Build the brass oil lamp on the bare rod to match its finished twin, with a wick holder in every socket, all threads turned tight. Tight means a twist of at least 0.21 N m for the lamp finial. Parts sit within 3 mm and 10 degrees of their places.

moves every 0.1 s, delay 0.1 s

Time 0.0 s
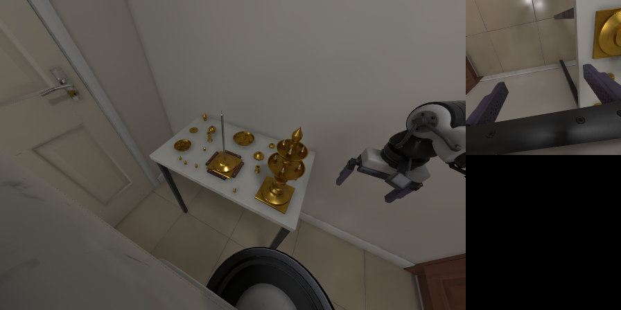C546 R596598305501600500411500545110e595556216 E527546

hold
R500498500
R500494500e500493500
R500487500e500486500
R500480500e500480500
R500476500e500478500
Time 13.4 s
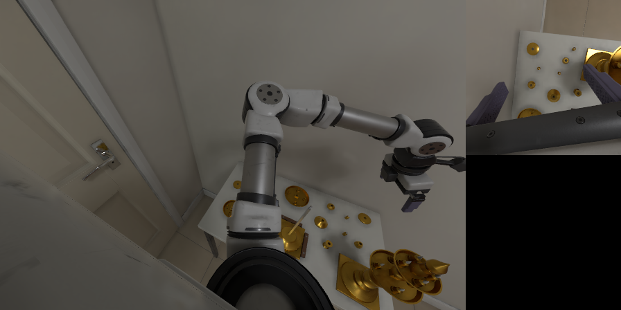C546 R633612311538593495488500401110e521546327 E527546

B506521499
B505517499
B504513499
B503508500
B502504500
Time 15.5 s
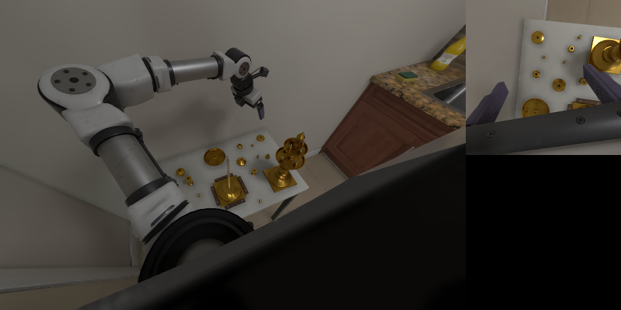C556 R505609383525593529576500435110e431542298 E470556

hold
hold
hold
hold
hold
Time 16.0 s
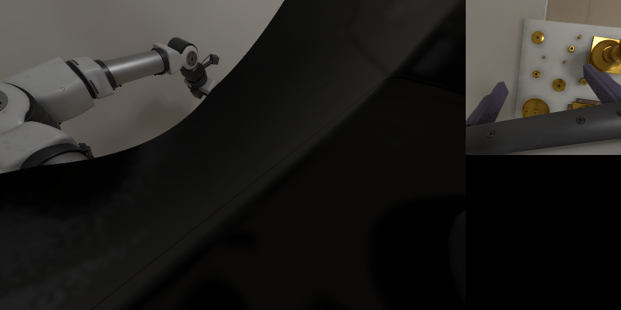C557 R482608381520593532585500447110e422542287 E462557

hold
R504512499500503500460e494519503
R508525498501506499460e491531506
R511539498501508499460
R513545498501508499500
R516550496501508499460
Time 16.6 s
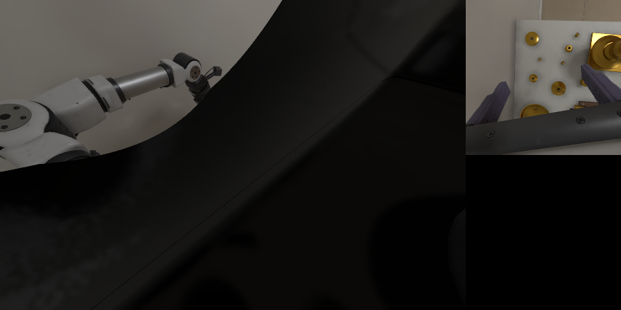C557 R486622381524592531579500439090e419554290 E462557

R516551496501507499460
R516551496501507499460
R516551497501507500466
R515551497501506500500
R515551497501506499500
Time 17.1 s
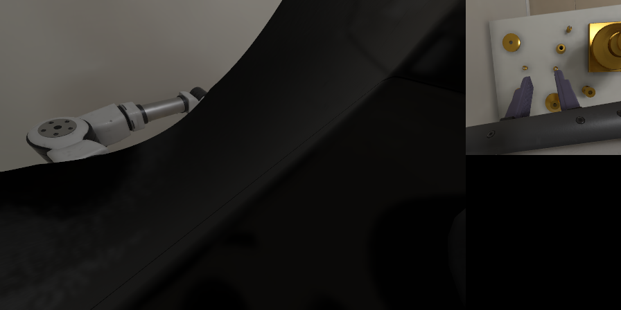C557 R495652379529591528570500429027e421569296 E462557

R512548497501505499500
R509543497501505499500
R505533499
R502524499
R500512500
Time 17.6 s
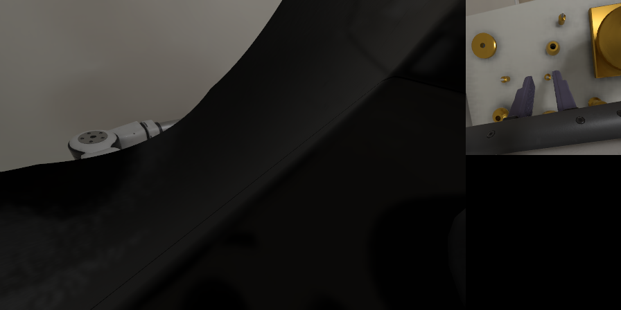C557 R498670378532591527566500425027e423581299 E462557

hold
hold
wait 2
R503508501
R505517502
R506522502
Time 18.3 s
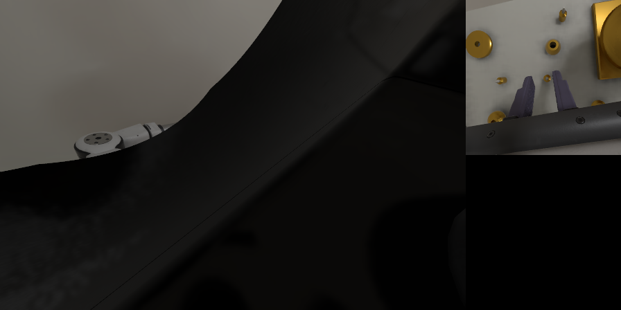C557 R499674378532591528566500425027e424584301 E462557

R504521501
R502517500
R500511501
hold
hold
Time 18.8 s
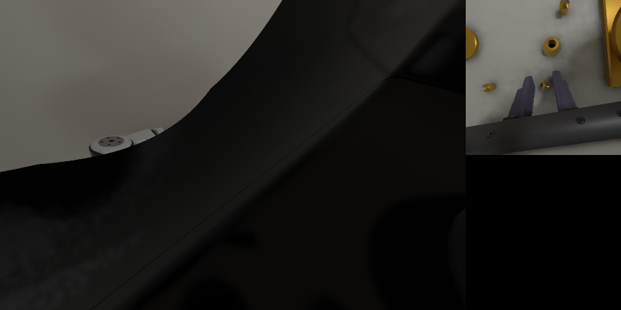C557 R500681378532591528566500425027e426588302 E462557

hold
R500500500500501500473
hold
R500500500500500500500
hold
hold
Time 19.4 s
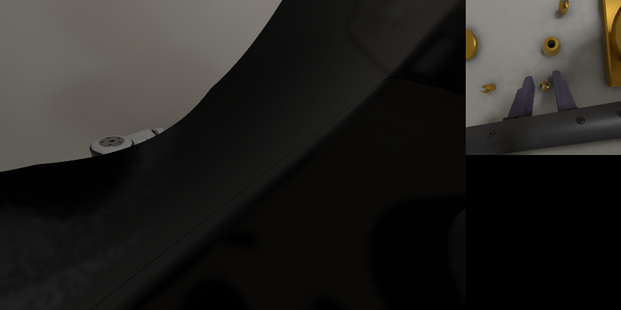C557 R500681378532591527565500424012e426588302 E462557

hold
hold
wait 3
R500487500500499500500
R497475499500496500500
R483469497500489500500
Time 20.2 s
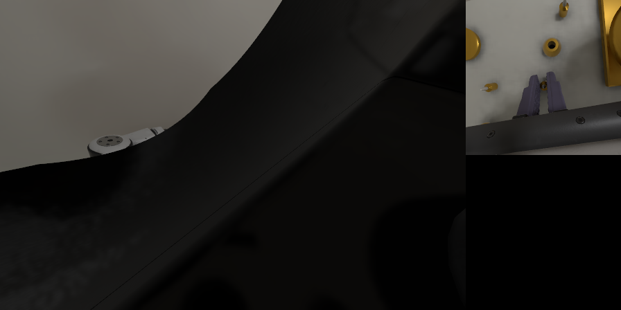C557 R499674378531591529568500427011e425585301 E462557

R467472494500482500500
R454482491500479500500
R447492490500479500500
R444498490500480500500
R444499490500480500500
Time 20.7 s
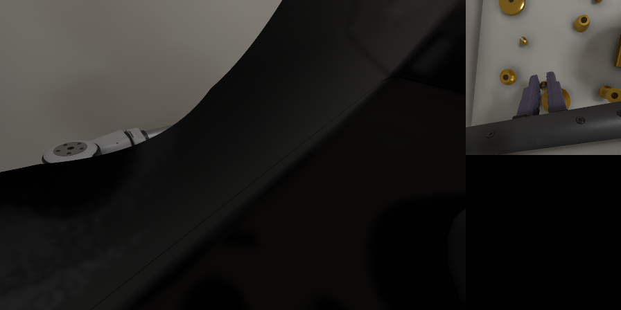C557 R477667374520590538588500453011e414578286 E462557

R444499489499480500500
R444500489499481500500
R449505491500482500500e490497475
R457510492500484500500e493503480
R474516495500489501500e497510490
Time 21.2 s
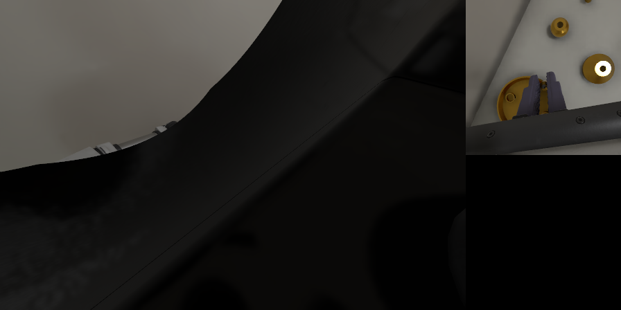C557 R450669369507591542599499485011e408577272 E462557

R489518498500494501500
R499514500
R500505501500500500500
R500500500
hold
R500500500
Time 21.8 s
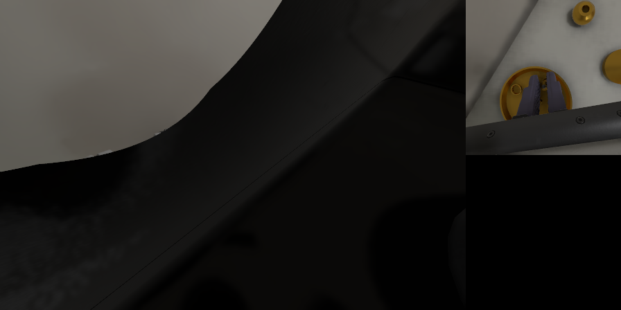C557 R447674368504591542599500490011e408581271 E462557

R501502500
R502504500
R502506499
R502506499
R501506500
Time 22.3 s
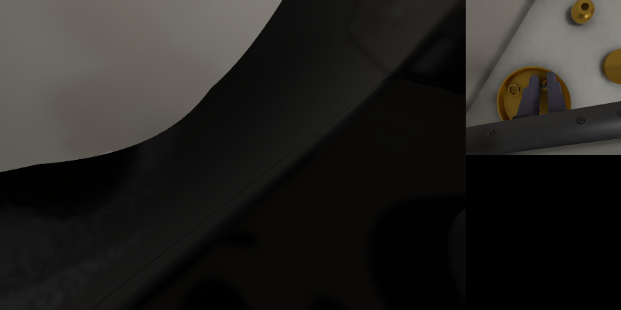C557 R448676368504591542599500489011e408583271 E462557

R500506500
R500506500
R500505500
R500504500
R500502500500500500510
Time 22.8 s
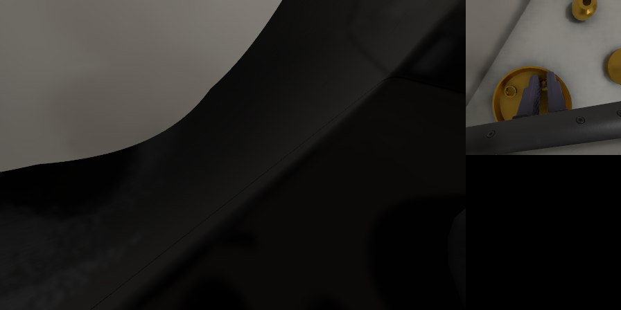C557 R448679368504591542599500489011e408585272 E462557

hold
R500500500
hold
hold
hold
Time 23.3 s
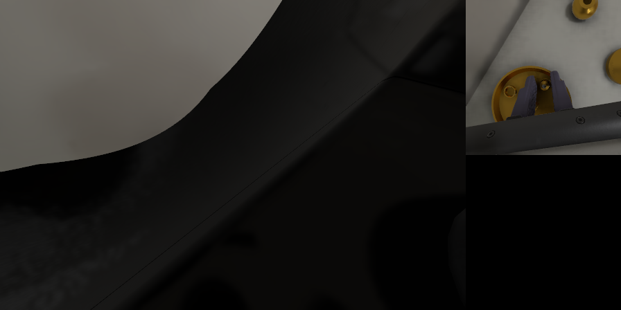C557 R448679368504591542599500489021e408585272 E462557

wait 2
R500488494500502500500
R503476489501505500505
R516471489504514499500
R532477492506523498500
R546487499506527498500e502487509
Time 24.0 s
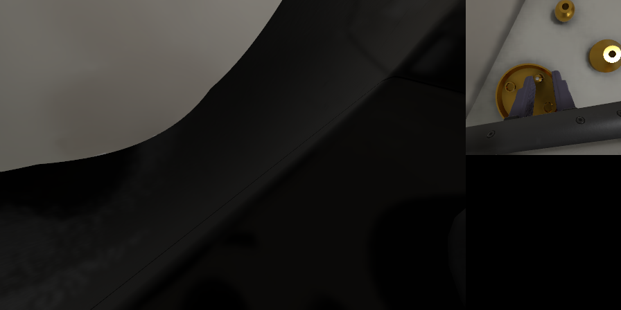C557 R457669364516588545594500467026e406578267 E462557

R554497506505527498500
R558502512505526497500
R557504516505525497500
R556504519505524496500
R555503522504523496500
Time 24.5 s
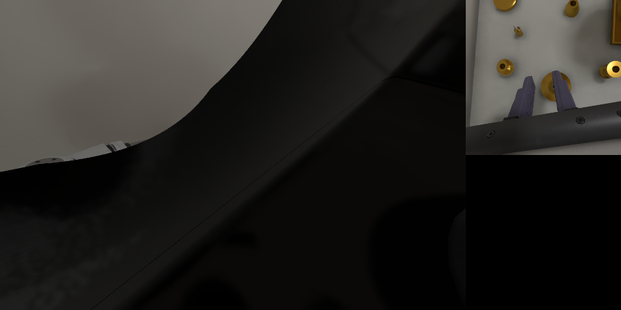C557 R483669370538583540573500431026e412579283 E462557

R554499522504523496500
R555495521503523496500
R554491519503522495500
R554488517503521495500
R550490514503521495500
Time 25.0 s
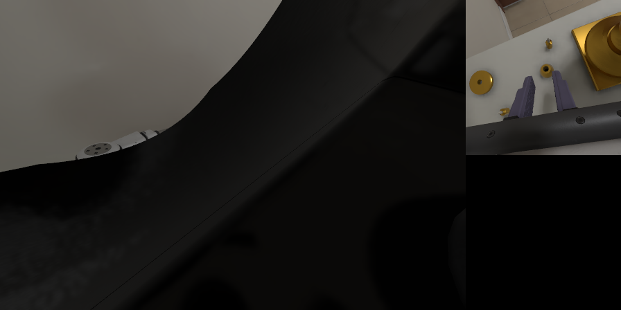C557 R512666381558578525540499408026e424591299 E462557

R545495512502520496500
R529506507501515497500
R513514503501508498500
R502513501
hold
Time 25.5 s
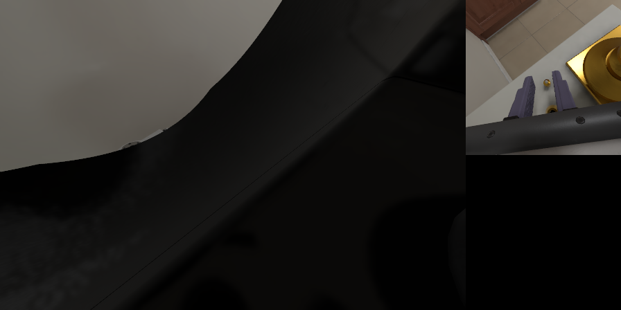C557 R525669384566574513519500402026e434601306 E462557

hold
hold
R504508500
R508516501
R509522501
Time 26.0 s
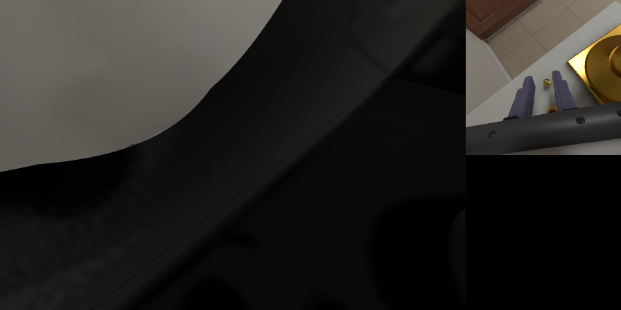C557 R526672384566574513519500402026e436603307 E462557

R506521501
R503516500500500500500
R502510500
R501505500
hold
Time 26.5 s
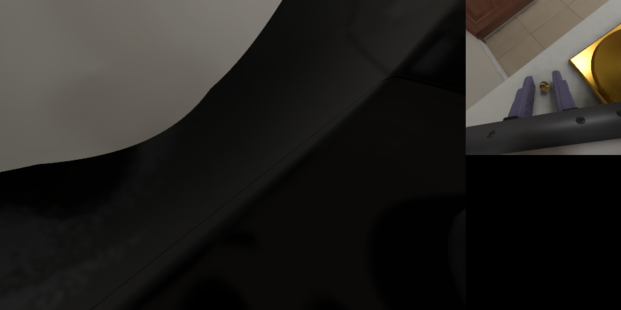C557 R528679385566574513519500402026e439607308 E462557

hold
R500500500500500500473
hold
hold
hold
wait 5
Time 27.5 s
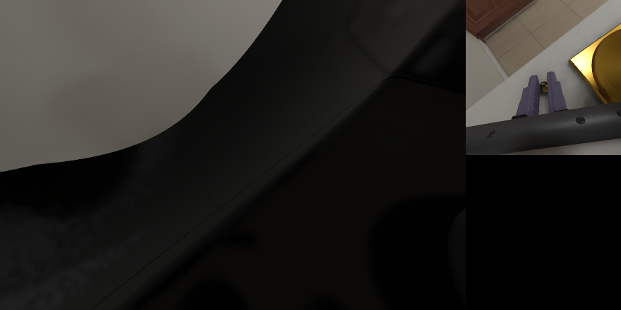C557 R528679385566574513519500402012e439607308 E462557

hold
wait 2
R499488500500499500500
R496475499500497500500
R483469494500492500500
R470473488500488500500
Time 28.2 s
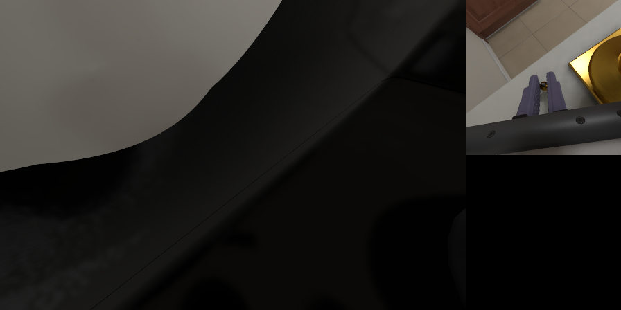C557 R524670383564574518527500404011e434601306 E462557

R458482484500486500500
R452491481500486500500
R449497480500487500500
R449499480499488500500
R450499481499488500500
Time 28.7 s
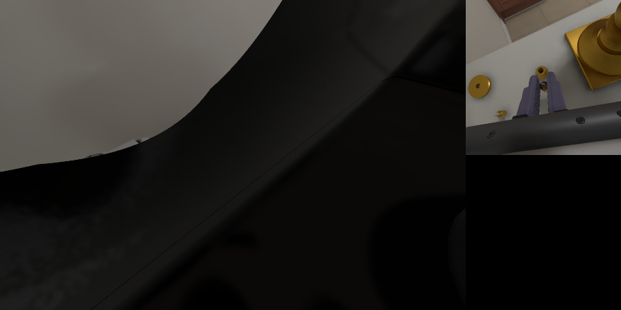C557 R501666374559574532547500412011e416591287 E462557

R450499481500488500500
R449500480500489500500
R449499481500489500500
R449500481500489500500
R449500481500488500500
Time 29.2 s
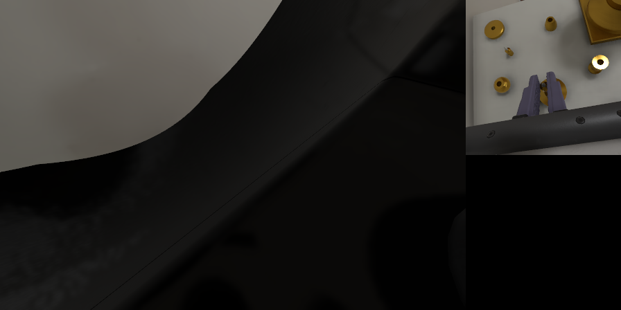C557 R472666363550574545566500425011e406587265 E462557

R448500480500489500500
R449501480499489500500
R454506482499489500500
R461511485500490500500
R476516491500493500500
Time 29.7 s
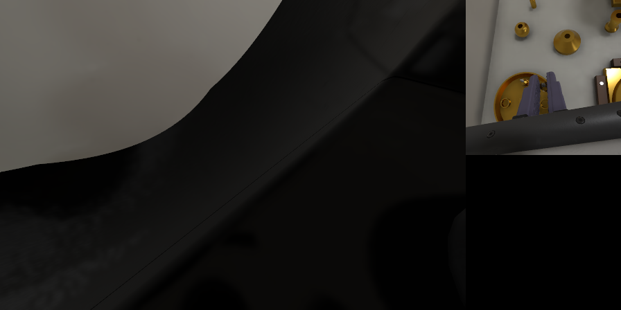C557 R449668354541574553579500439011e404586245 E462557

R490518497500496500500
R498513500500498500500
hold
hold
hold
hold
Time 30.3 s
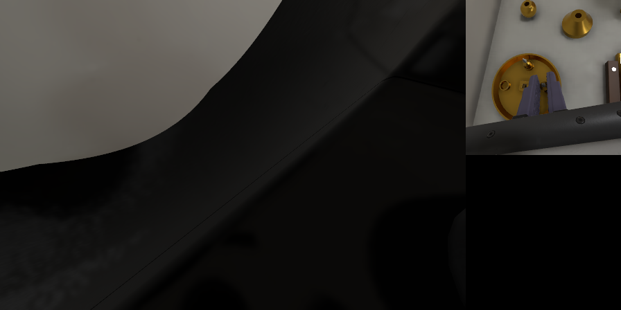C557 R448673354540574554581500441011e404588244 E462557

R500502500
R501505500
R501506500
R501506500
R500506499
R500506499
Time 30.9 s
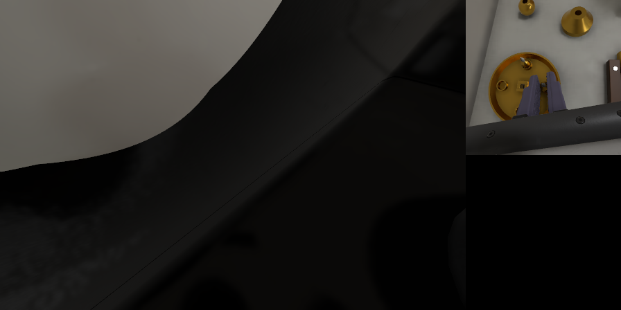C557 R448675354540574554581500441011e404590244 E462557

R500506500
R500506501
R500504500
R500502500500500500510
R500501500
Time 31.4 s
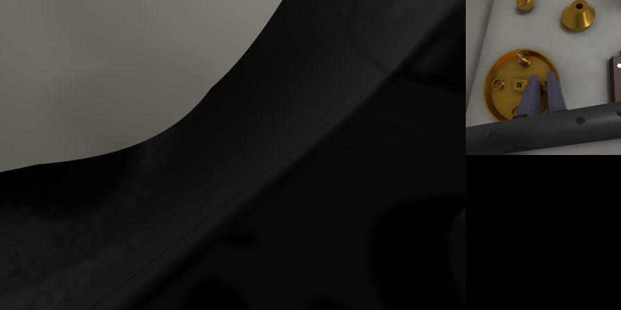C557 R448678353540574554581500441011e405592244 E462557

hold
hold
hold
hold
E505497
E526489
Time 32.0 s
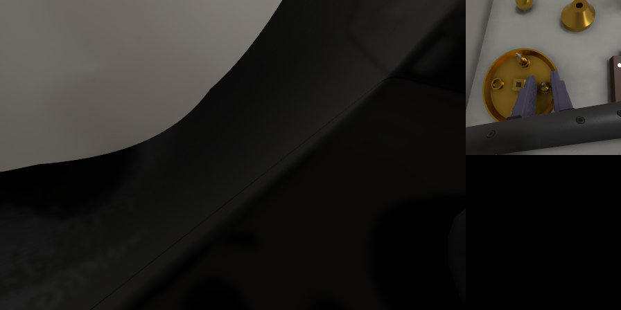C557 R449678354540574554581500441021e405592245 E462557

E556478
E582469
E588467
E571473
hold
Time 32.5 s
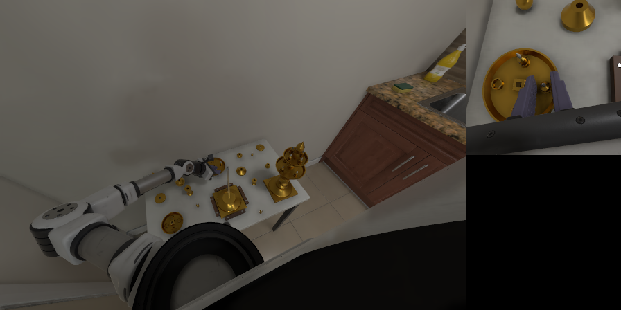C550 R495681363556574537555500417021e416595276 E482550

hold
hold
hold
hold
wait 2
R492490495500502501500
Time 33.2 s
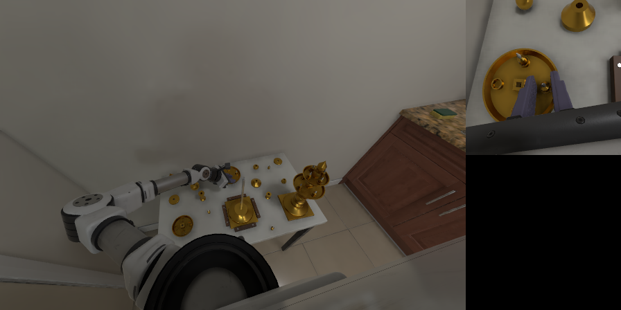C548 R504682364558574533549500413021e420595282 E486548

R484481488500506501505
R480477477499515503500
R481481466498524504500
R486488456498529505500
R489495449499531506500
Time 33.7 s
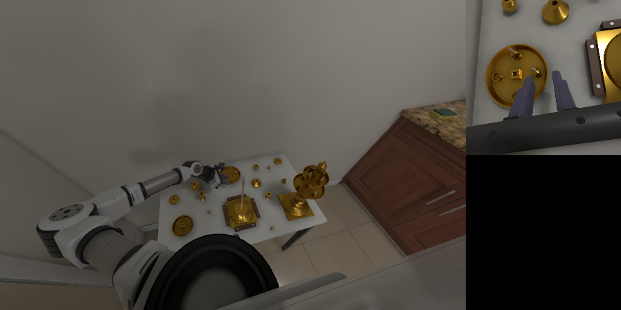C548 R496673350561578514522500402026e415592271 E486548

R490500446500531506500
R490502445500531506500
R488502444500531506500
R485500444501531507500
R483498445501530506500
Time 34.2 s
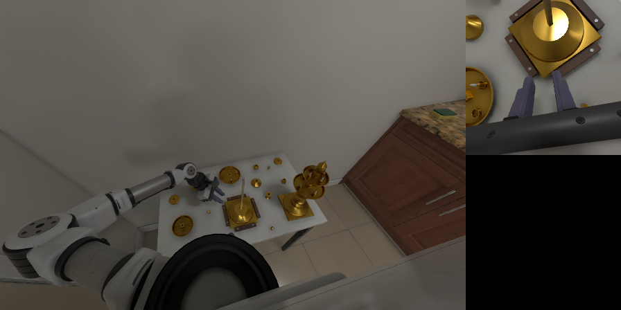C548 R489672322551584483468501405026e412586264 E486548

R482496445502529506500
R482493445502528505500
R482491446503528505500
R483493449503528504500
R485498456503526504500
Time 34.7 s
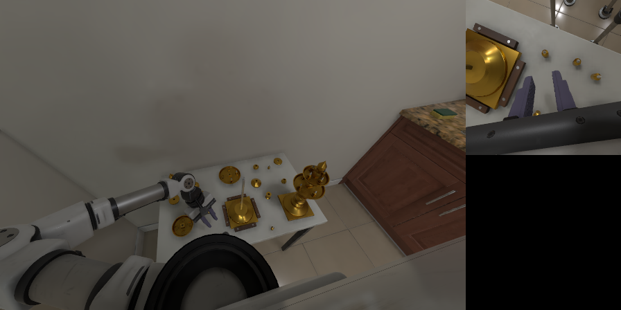C548 R481669297533589468429501429026e410573253 E486548

R490508472502519503500
R496516487501510502500
R499513496500504501500
hold
hold
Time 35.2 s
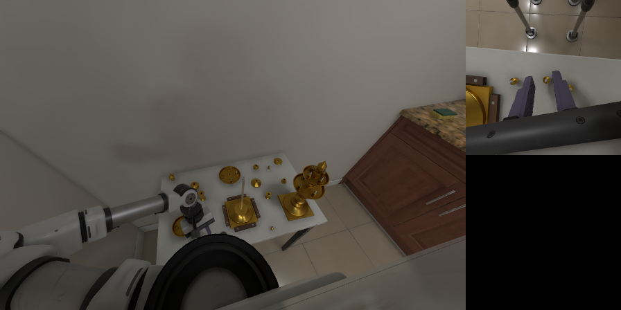C548 R478673286522591464415500447026e410573253 E486548

hold
R501508500
R501517499
R502522498
R501521498
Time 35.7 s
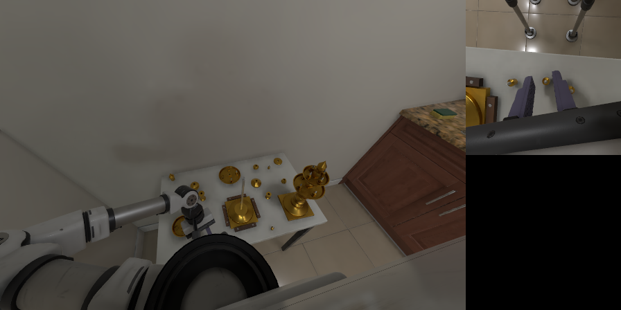C548 R478679286522591464415500447026e410577254 E486548

R501516499
R500510500
hold
R500501500
hold
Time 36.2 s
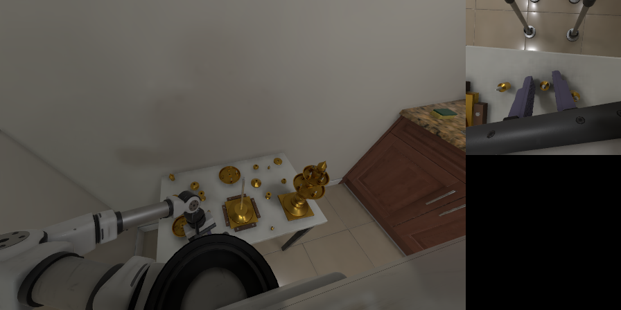C548 R478683286522591464415500447026e410580256 E486548

R500500500500500500473
hold
hold
hold
hold
hold
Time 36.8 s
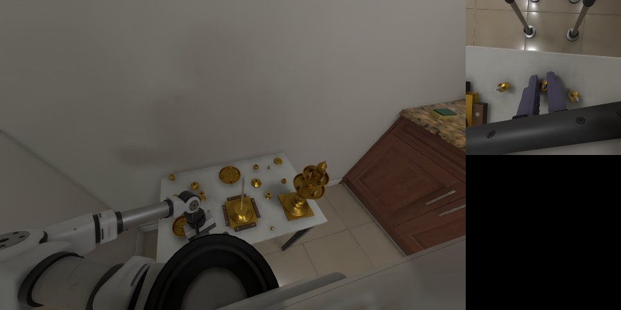C548 R478683286522591464415500447011e410580256 E486548

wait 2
R499486500
R497474503500499500500
R488471513500494500500
R477477523500490499500
R462487521500488499500
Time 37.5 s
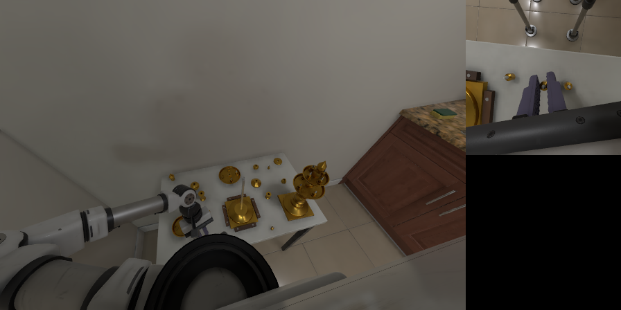C548 R473673291525591466419500441011e410572252 E486548

R451496511500487500500
R449501506500487500500
R456503506500489500500
R473510505500493500500
R489517503
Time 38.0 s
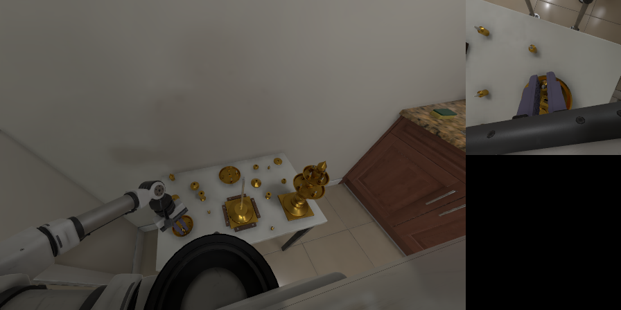C548 R452674295532590471432500426011e410571240 E486548

R499514500
hold
R500500500
hold
hold
R500502500
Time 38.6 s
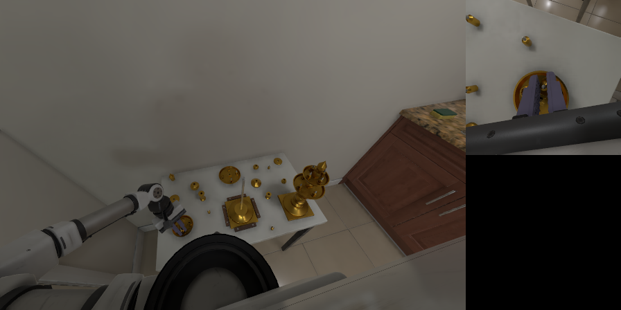C548 R451677295532590471432500426011e410573241 E486548

R500505500
R500506499
R500506499
R500506499
R500506500
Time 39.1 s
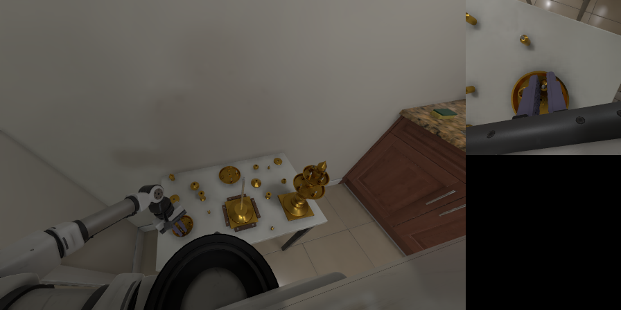C548 R451680295532590471432500426011e410575241 E486548

R500506501
R500506501
R500504500
R500502500500500500510
hold
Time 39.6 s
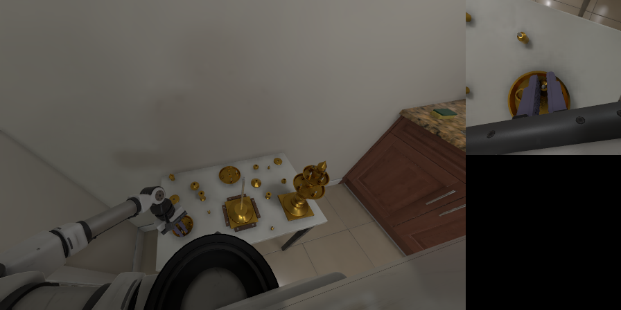C548 R451682295532590471432500426011e410576242 E486548

hold
hold
hold
hold
R496490503
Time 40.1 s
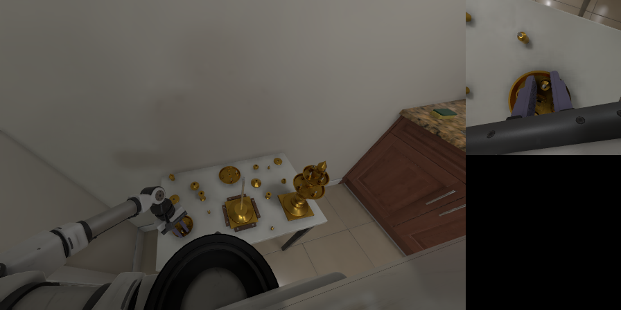C548 R451682295532590471432500426021e410576242 E486548

R494480505500499500505
R501474501500495500500
R511475494500490500500
R525477487500488500500
R534480482500488500500
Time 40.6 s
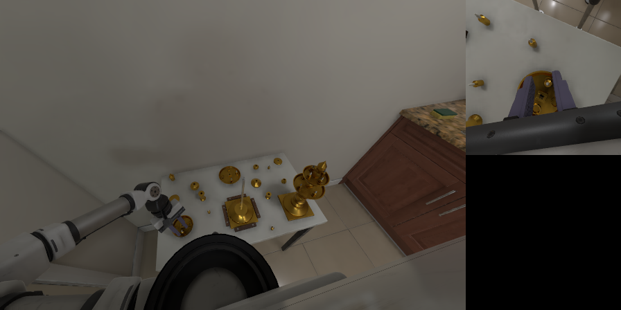C548 R457670293535591476443500418026e411568236 E486548

R534490481500489500500
R528502483500491500500
R516512490500495499500
R506515496500498499500
R501511500
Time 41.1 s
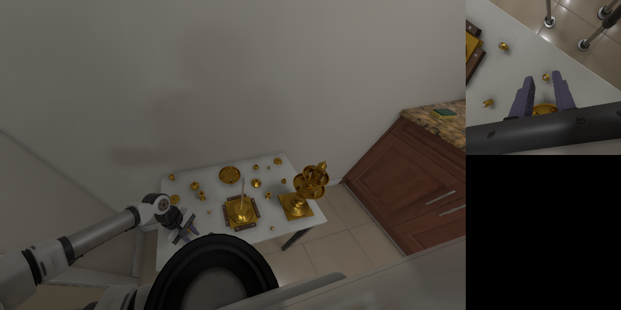C548 R467672287537591480452500412026e411568232 E486548

hold
hold
hold
R501508499
R503516498e498514501
R504521498
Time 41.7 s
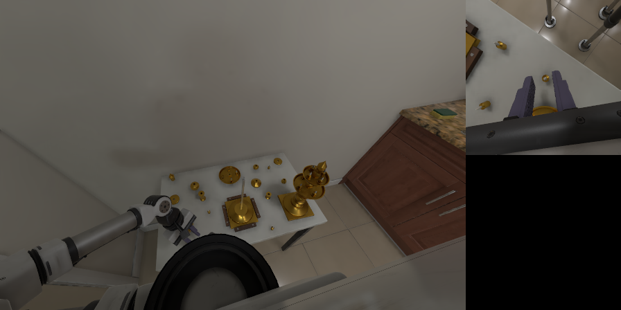C548 R467675287537591480452500412026e411571232 E486548

R503521499
R502516499
R501510500
hold
hold
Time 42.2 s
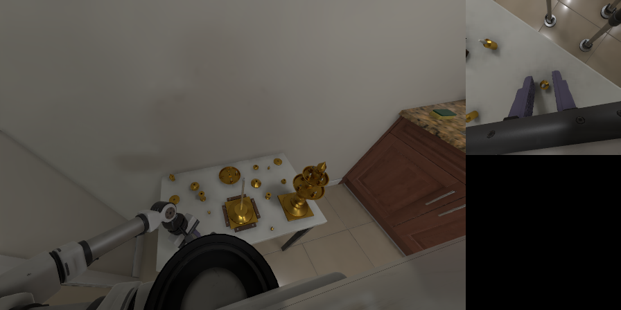C548 R468684286537591480452500412026e410578234 E486548

hold
R500500500500500500474
hold
hold
hold
hold
